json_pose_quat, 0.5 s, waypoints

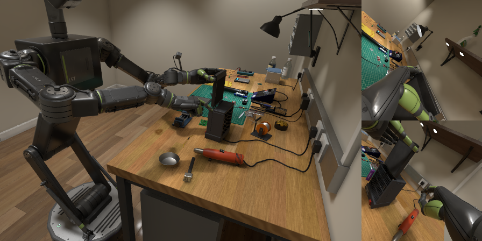R 652 51 178, 42 26 -87, 75 44 50, 0, tips 33 78 95, 29 110 121, 6 40 64, -10 37 59, -22 37 54. L 669 266 306, 99 -11 2, -11 -99 -2, 96, tips 16 19 120, 21 -109 121, 4 -108 125, -13 -108 121, -28 -106 101. Camera 878 -694 575, -33 82 -47, 92 40 4
{"right": {"position": [0.652, 0.051, 0.178], "rotation": [0.125, 0.477, 0.841, 0.223], "gripper": 0.000, "thumb": [0.033, 0.078, 0.095], "index": [0.029, 0.110, 0.121], "middle": [0.006, 0.040, 0.064], "ring": [-0.010, 0.037, 0.059], "little": [-0.022, 0.037, 0.054]}, "left": {"position": [0.669, 0.266, 0.306], "rotation": [0.029, 0.700, -0.045, 0.712], "gripper": 0.096, "thumb": [0.016, 0.019, 0.120], "index": [0.021, -0.109, 0.121], "middle": [0.004, -0.108, 0.125], "ring": [-0.013, -0.108, 0.121], "little": [-0.028, -0.106, 0.101]}}

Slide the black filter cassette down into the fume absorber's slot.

{"right": {"position": [0.652, 0.052, 0.178], "index": [0.029, 0.109, 0.121]}, "left": {"position": [0.669, 0.268, 0.288], "rotation": [0.028, 0.700, -0.046, 0.712], "thumb": [0.011, 0.000, 0.124], "index": [0.021, -0.094, 0.126], "middle": [0.004, -0.093, 0.126], "ring": [-0.012, -0.097, 0.124], "little": [-0.028, -0.105, 0.102]}}
